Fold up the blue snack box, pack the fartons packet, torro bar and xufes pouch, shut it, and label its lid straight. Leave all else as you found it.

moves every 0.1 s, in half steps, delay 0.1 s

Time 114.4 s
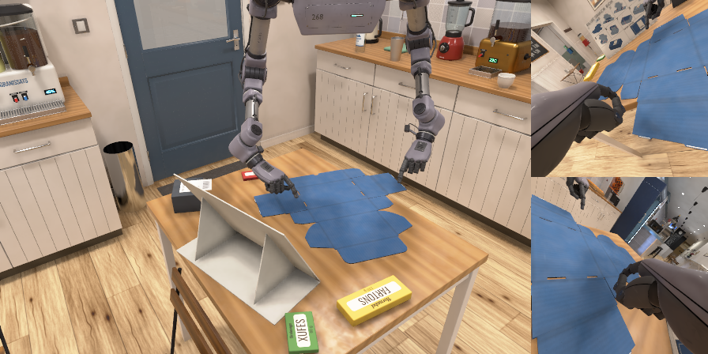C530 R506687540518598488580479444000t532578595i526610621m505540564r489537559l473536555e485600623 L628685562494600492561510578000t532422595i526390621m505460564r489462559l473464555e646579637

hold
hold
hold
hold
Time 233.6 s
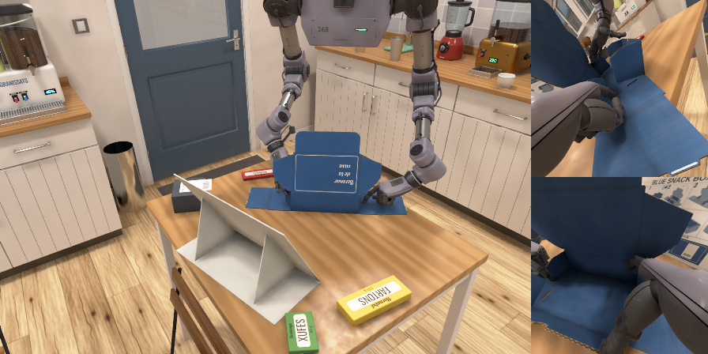C530 R524684560557582496487504401096t515463608i529632605m505634604r481635600l455625581e528607651 L596701536481598502598519492000t533422594i526390621m505459564r489462559l473464555e641614596

Rm500499502
Rt500499499r501495504
Rr501494504
Rr501494505
Rt499499499r501493505
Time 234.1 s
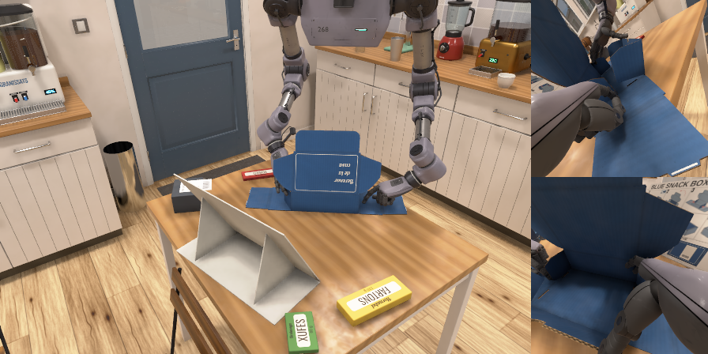C530 R524684560556583493486501401096t516462607i529632605m505634605r481635600l455625581e528606652 L596701536481598502598519492000t533422594i526390621m505459564r489462559l473464555e641614596

Rm500498501
Rr501493505
R501510504r501493505
R501512506505500495500r501492505
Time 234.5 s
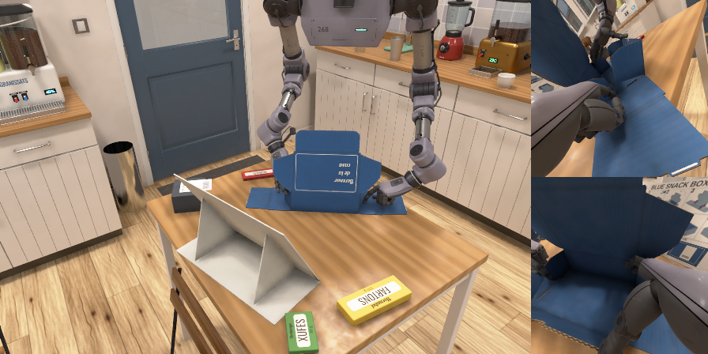C530 R524684560556583493486501401096t516462607i529632605m505633605r481635600l455625581e528606652 L596701536481598502598519492000t533422594i526390621m505459564r489462559l473464555e641614596

R501516506501500496500
R499520506497500497500m500500501r501492505
R501522506493500497500t497500499 Li499516505
R501524506489502498500
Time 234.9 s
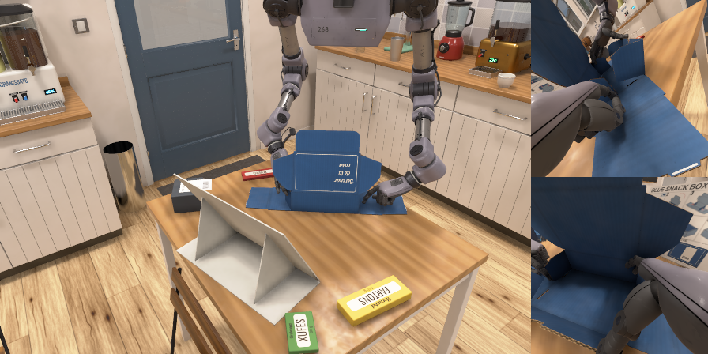C530 R524685560556582491487498401096t519461606i529632605m505633605r481634601l455625581e527606652 L596701536481598502598519492000t533422594i526390621m505459564r489462559l473464555e641614596

R502526501490504500500t492501500r501492506
R501526498488504501500t491501500
R504526491487504499500t485502500
R504528489485506499500t482502501m500498501
